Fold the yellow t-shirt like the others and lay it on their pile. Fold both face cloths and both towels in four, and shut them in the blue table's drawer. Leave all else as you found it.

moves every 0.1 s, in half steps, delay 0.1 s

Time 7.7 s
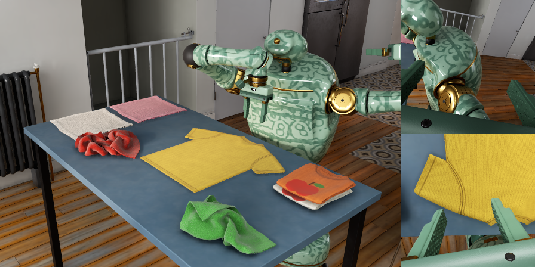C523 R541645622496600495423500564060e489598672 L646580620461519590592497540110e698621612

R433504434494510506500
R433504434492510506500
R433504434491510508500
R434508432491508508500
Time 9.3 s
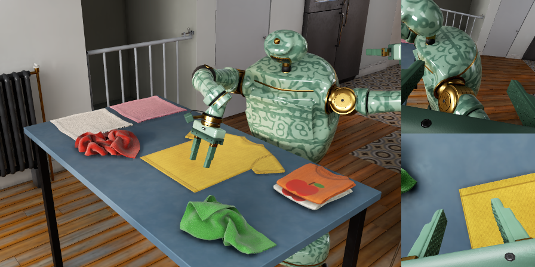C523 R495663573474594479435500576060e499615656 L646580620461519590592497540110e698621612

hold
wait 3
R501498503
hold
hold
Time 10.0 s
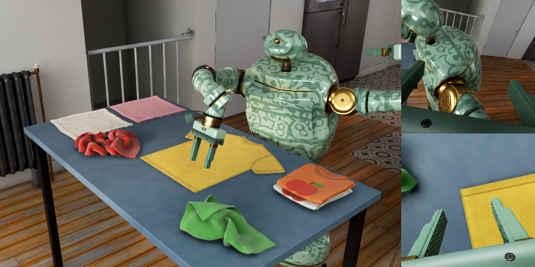C523 R495664573474594478435500576060e498615656 L646580620461519590592497540110e698621612

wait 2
L499504497501498498500
L496512492502496494500
L494522486505492491500
L492532479506490487500e501528492
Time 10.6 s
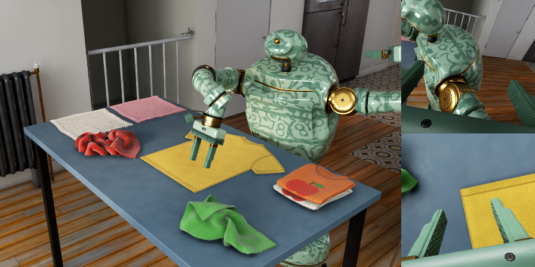C523 R495664573474594478435500576060e498615656 L645583618459519589590493543110e698623611

L488542471507488485500e499532489
L479548466510486482500e498540487
L469556465512486476500e491544476
L459564464511488472500e482548471
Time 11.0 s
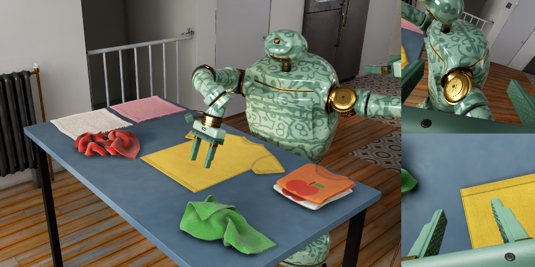C523 R495663573474594478435500576060e498615656 L642592612454518587585480549110e698629609

L447570462510488468500e474546462
L434572464510490463500e467544460
L419572472507492458500e455536452
L406570478504492455500e445530449
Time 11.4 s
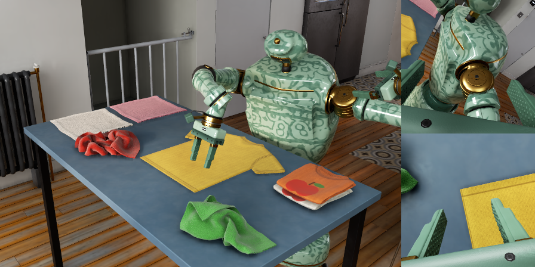C523 R495664573474594478435500576060e498615656 L627609603453525585570452553110e690641599

L397568488498492453500e436516446
L391566499493494451500e432500449
L388566508485492449500e424486448
L390562515477490446500e424472455
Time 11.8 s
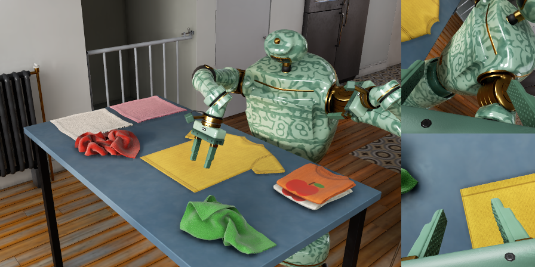C523 R495664573474594478435500576060e498615656 L604624602463545581546433558110e674642587

L395560521470488448500e421458460
L403558521465486451500e424444469
L414558519460482455500e430440477
L427554512456480461500e433432487
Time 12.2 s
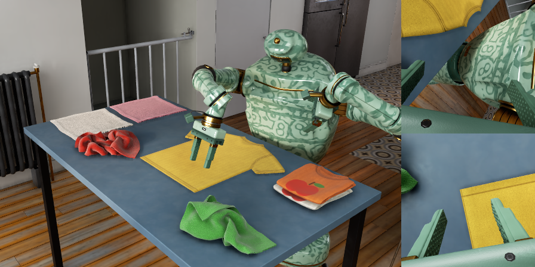C523 R495664573474594478435500576060e498615656 L583637606478574564515438577110e657631580

L439548506453480464500e439428495
L453542497453478470500e444428503
L463538490453478476500e455428511
L473530485456480481500e461432517
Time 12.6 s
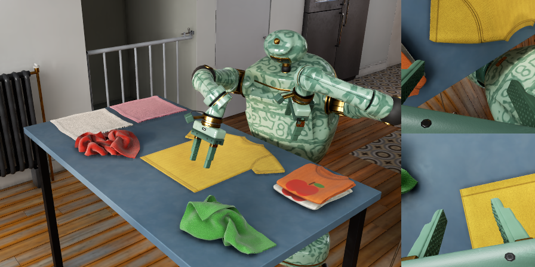C523 R495664573474594478435500576060e498615656 L572647606492594532490467594110e645616580

L481522481461482485500e469442517
L487514481468486490500e477450518
L491510482473488491500e481462515
R500498500 L494506486478490495500e486472512
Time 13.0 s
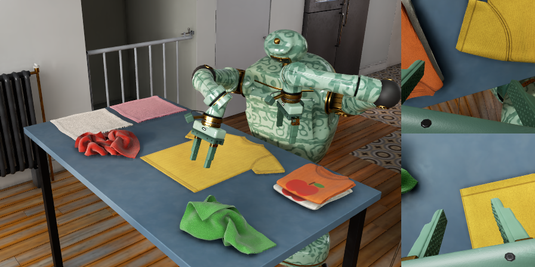C523 R495664573474594478435500576060e498615656 L568651601499600507477493597110e639605584

L497502491486494498500e493482508
Le499492504
L501500498498500499500
hold
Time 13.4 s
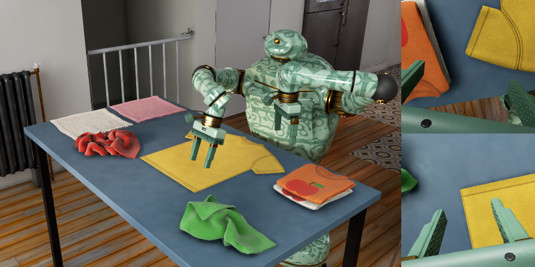C523 R495664573474594478435500576060e498615656 L568652600500600500474500597110e638602585

L501498503
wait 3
L501498503
hold
hold
R499500502500500500480 L501500503500500500460
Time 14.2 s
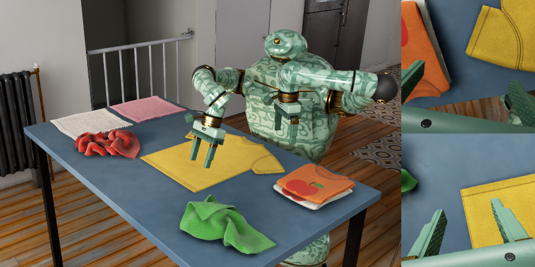C523 R495663573474594478435500576060e498615656 L568652600500600500474500597110e638602585

R497504501 L498508506500498500460
R496512501 L494520511500498500460
R491520501 L491536514500498500480
R487526502 L488546517499496502500
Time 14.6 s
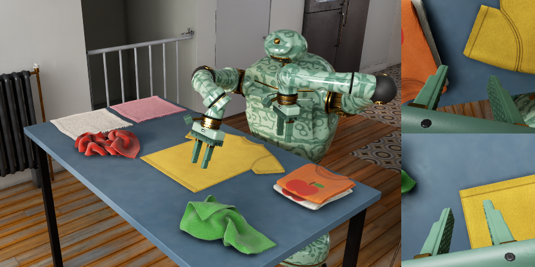C523 R494666573474594478435500576040e498616656 L567656602500600500473500596050e636604584

R487526502 L487550521499494502500
R487528500 L489550522500494500500
R487528500 L490550518500494500500
R489530501 L491552516502494501500
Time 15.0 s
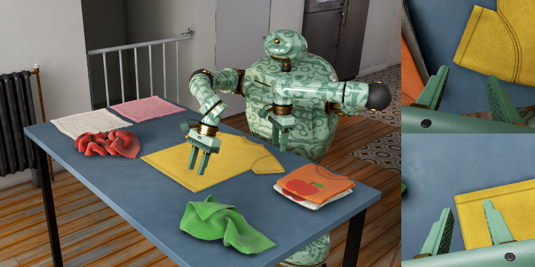C523 R491672573474594478435500576040e496620656 L564667606500600500469500595050e632610581

R492532499 L493554510499494502500
R494532500 L496554507499496502500
R496534501 L499554504
R497536501 L501552503
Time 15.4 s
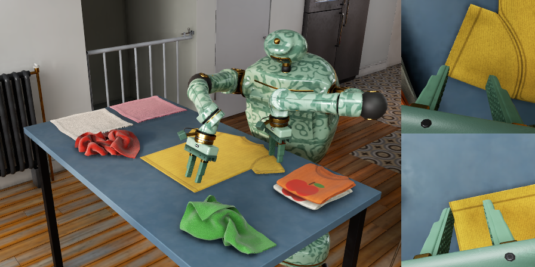C523 R489679572474594478435500576040e495623656 L563678607500600500466500594050e630615580

R500532500e494526498 L502542501
R501526503 L500528500
R501514503 L500514500
hold
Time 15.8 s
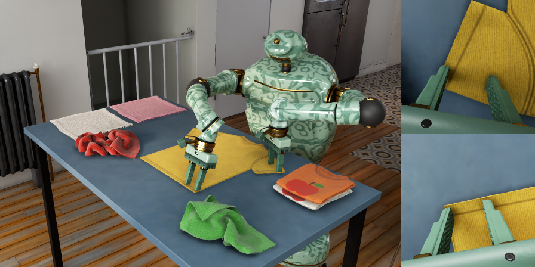C523 R489685572474594478435500576040e493628656 L563686607499600500466500594050e629621578

hold
hold
R499504504500500500490 L498500506500500500490
R496504507500500500490 L497500510
L497500510
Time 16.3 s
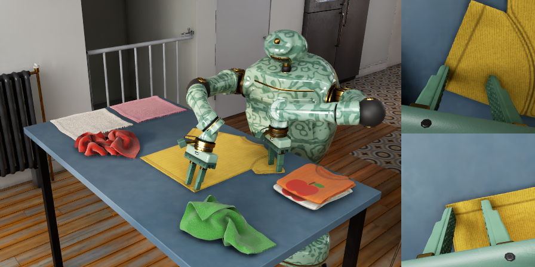C523 R489685573474594477435500576030e492627657 L563686608499600499466500594050e628621578

hold
R499504502
L500500500500500500497
R499504502502500501503
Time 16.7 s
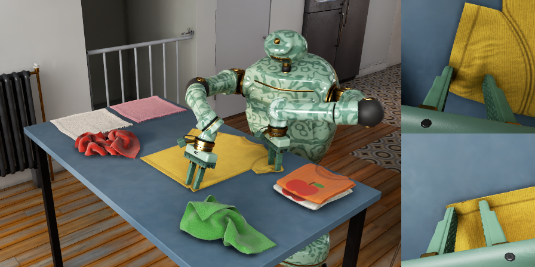C523 R489685573474594477435501576030e492627657 L563686609499600500466500594037e628621578

hold
R499504502500500500497
hold
hold
